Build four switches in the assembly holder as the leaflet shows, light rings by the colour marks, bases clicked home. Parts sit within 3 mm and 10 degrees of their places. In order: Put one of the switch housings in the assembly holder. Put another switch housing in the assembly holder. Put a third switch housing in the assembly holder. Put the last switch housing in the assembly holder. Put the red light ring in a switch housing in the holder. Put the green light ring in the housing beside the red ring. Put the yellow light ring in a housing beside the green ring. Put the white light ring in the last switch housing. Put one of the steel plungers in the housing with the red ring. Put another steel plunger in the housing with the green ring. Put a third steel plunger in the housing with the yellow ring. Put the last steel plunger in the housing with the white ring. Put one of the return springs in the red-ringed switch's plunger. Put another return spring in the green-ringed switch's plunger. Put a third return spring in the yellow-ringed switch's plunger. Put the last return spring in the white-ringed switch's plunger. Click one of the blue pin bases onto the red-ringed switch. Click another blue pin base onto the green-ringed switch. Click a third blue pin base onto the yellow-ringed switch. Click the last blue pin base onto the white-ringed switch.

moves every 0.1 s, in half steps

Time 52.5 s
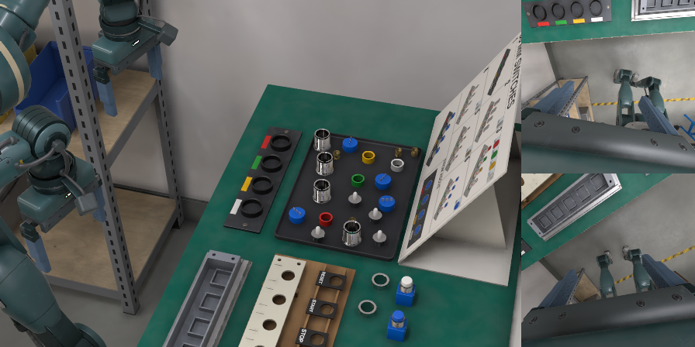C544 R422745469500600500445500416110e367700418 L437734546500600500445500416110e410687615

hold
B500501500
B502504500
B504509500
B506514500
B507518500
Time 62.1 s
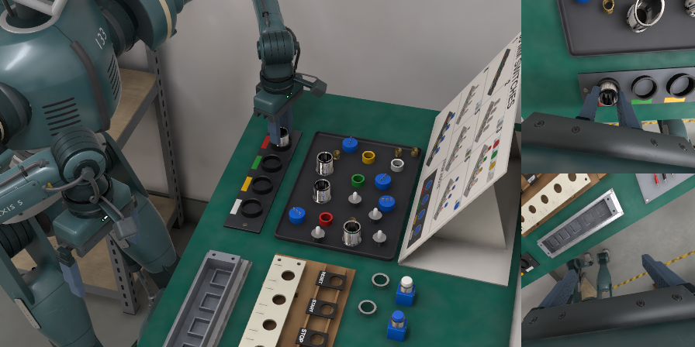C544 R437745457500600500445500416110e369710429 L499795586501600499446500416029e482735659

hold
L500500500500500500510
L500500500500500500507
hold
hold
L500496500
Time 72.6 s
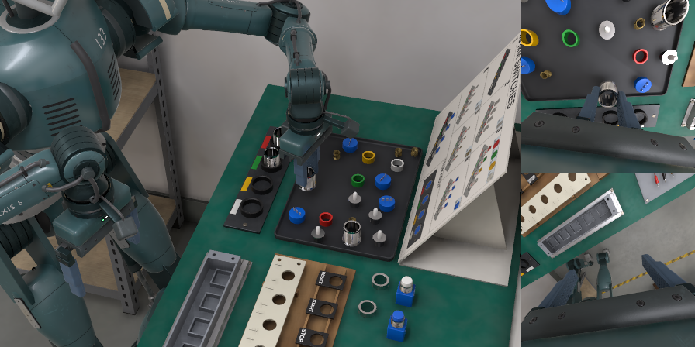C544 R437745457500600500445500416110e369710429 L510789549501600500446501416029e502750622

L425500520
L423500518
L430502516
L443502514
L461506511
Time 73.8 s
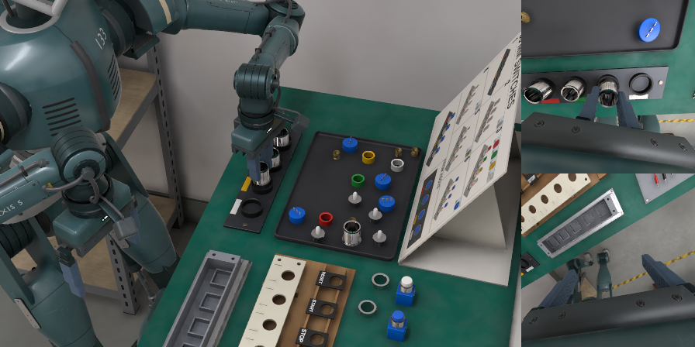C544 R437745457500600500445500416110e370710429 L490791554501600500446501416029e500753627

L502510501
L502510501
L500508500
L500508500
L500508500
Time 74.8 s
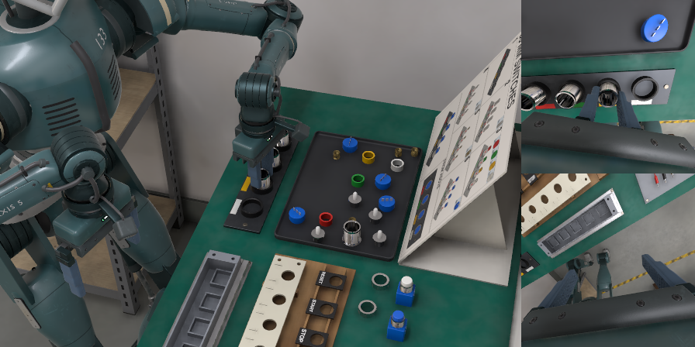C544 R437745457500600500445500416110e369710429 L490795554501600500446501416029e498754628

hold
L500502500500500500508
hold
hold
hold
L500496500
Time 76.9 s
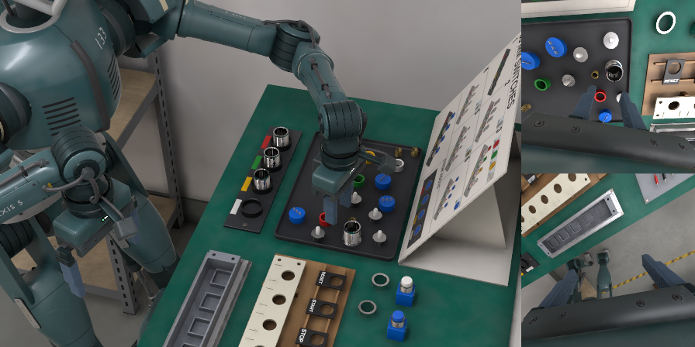C544 R437745457500600500445500416110e369710429 L527788523500600501446501416041e506746594

L529506475
L515504489
L505502497
hold
hold
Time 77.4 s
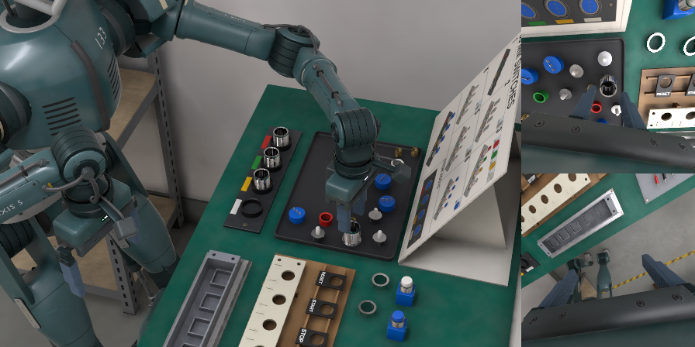C544 R437745457500600500445500416110e369710429 L531788519501600501446501416041e506745589

L501510498
L504520498
L503526500
L502526501
L500522500
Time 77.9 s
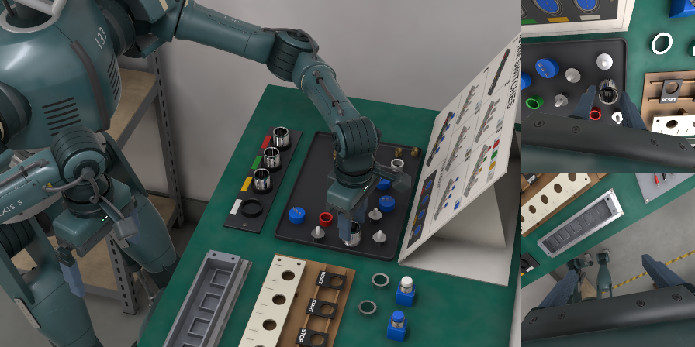C544 R437745457500600500445500416110e369710429 L532794519501600501446501416041e505747589

L500514500
L500506500
L500502500
L500500500500498500485
hold
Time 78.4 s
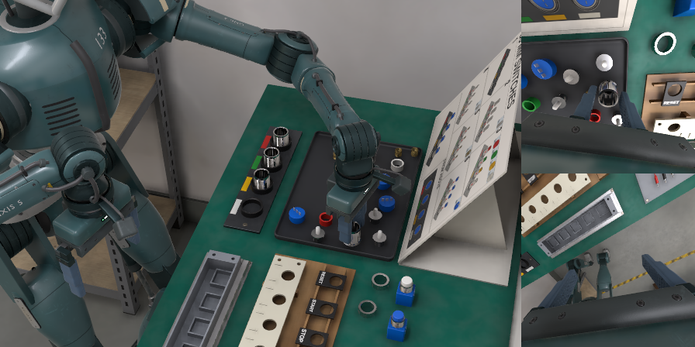C544 R437745457500600500445500416110e369710429 L532795519501600501447501415034e505748589

hold
hold
L500498500
L497484500
L493468502e508480507
L482452508e509478514
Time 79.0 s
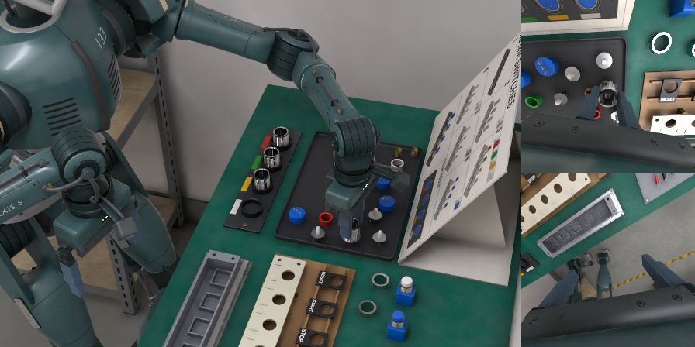C544 R437745457500600500445500416110e369710429 L531792519501600500447501415030e506746590

L468446515
L450460521
L435482526
L426496531e502500544
L422500533e503490545
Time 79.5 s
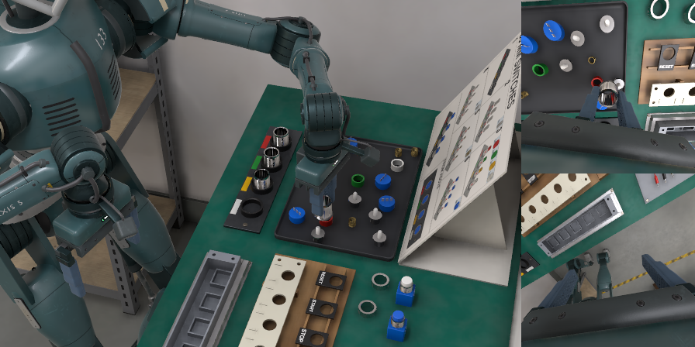C544 R437745457500600500445500416110e370710429 L517784525502600500447501415030e507745599

L420500534
L417502534
L419502533e501492530
L422504533e502486525
L431514530e497500519
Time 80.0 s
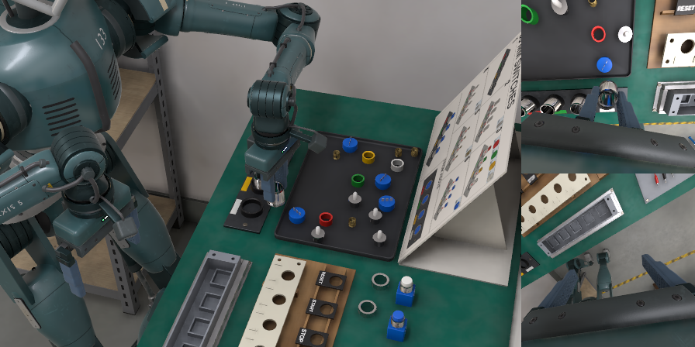C544 R437745457500600500445500416110e369710429 L495784535502600500447501415030e507744608

L442526524
L460530516
L477526509
L489514504
hold
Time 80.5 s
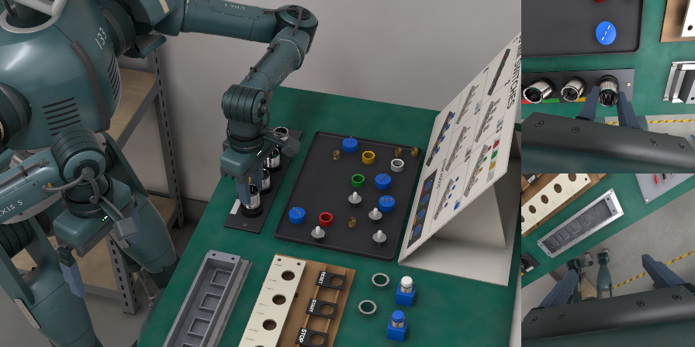C544 R437745457500600500445500416110e369710429 L486790539501600501447501415030e506747610

L500500500
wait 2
L500504500
L500510500
L502512501
L500510500
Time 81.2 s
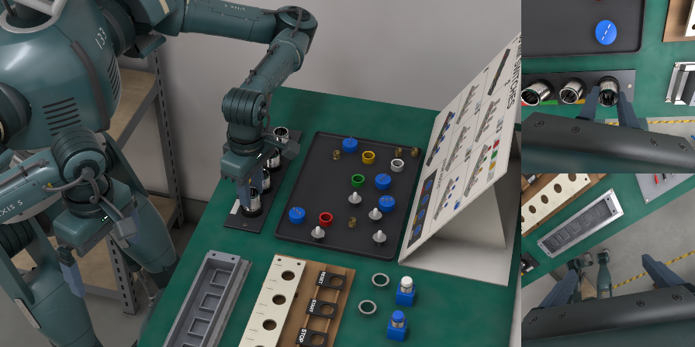C544 R437745457500600500445500416110e369710429 L486792539501600501447501415030e506748610

L500510500
L500512500
L500512500
L500510500
hold
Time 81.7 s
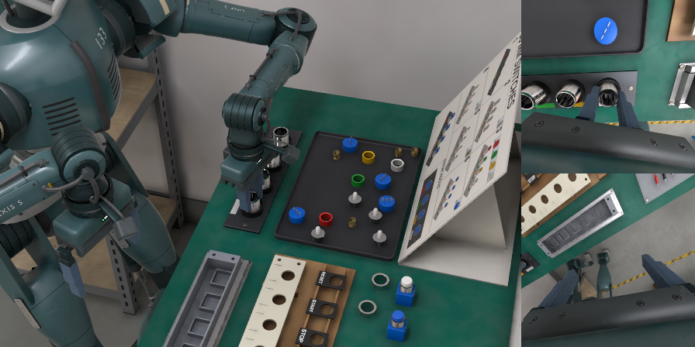C544 R437745457500600500445500416110e369710429 L486795539501600501447501415030e505749611

L500502500
hold
hold
L500502500500500500510
L500502500500500500507
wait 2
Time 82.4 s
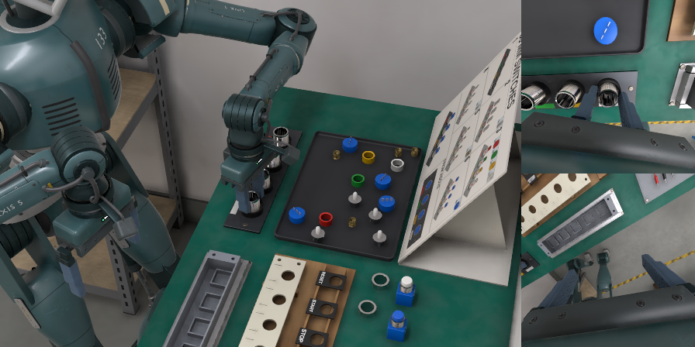C544 R437745457500600500445500416110e369710429 L486795539501600501447501415037e505749611

L500492500
L500476500
L503466500
L504466498
L514476496500498500500
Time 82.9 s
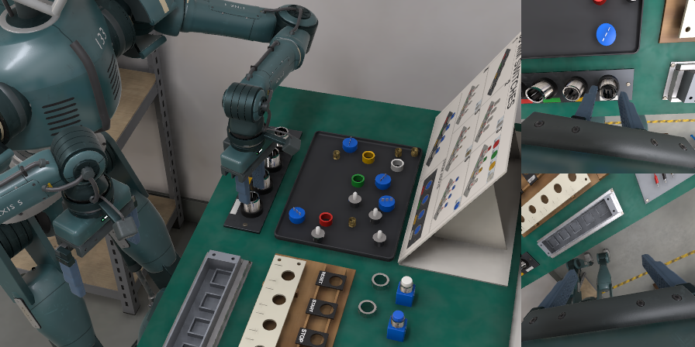C544 R437745457500600500445500416110e369710429 L486789539502600500447501415037e506747610

L531490492500496500500
L552498489500492500500
L573500483500488500500
L584500480500486500500
L589500479500486500500
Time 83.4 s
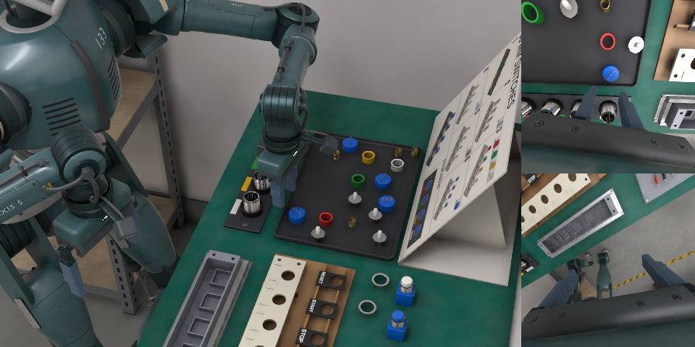C544 R437745457500600500445500416110e369710429 L504788535501600501456501410037e507745609

L586500480498486499500
L577500482498488499500e506486481
L560502486501490498500
L539506492501494498500
L520508496498496499500
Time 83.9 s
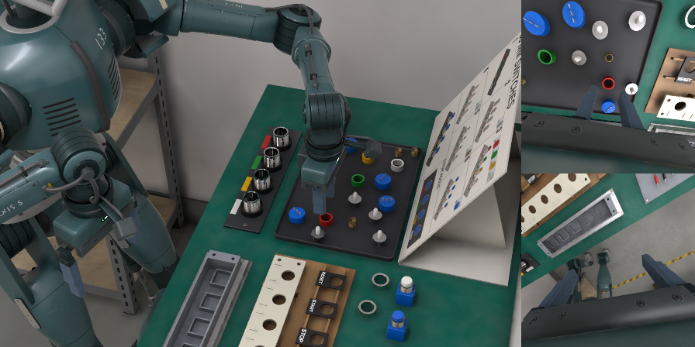C544 R437745457500600500445500416110e369710429 L520789531501600501464501407037e508743604

L507504498
hold
hold
L501514498
L501526498
